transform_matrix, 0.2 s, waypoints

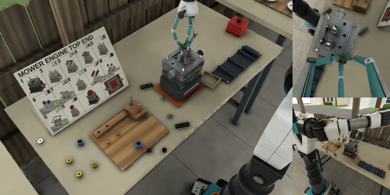R 529 -303 202, -14 15 -98, 95 -27 -18, 13, tips 0 -14 199, 11 6 199, -12 6 198. Base. Camera 55 532 1024, 40 -47 -79, -77 -64 0
matrix: 0.286 0.948 -0.141 0.529 0.953 -0.265 0.148 -0.303 0.103 -0.177 -0.979 0.202; gripper: 0.013; thumb: 0.000 -0.014 0.199; index: 0.011 0.006 0.199; middle: -0.012 0.006 0.198
base: 0.000 0.000 0.000

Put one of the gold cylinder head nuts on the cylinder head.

matrix: 0.981 0.125 -0.146 0.529 0.147 -0.977 0.155 -0.303 -0.123 -0.173 -0.977 0.202; gripper: 0.001; thumb: 0.000 -0.003 0.195; index: -0.005 -0.001 0.192; middle: 0.001 -0.003 0.194
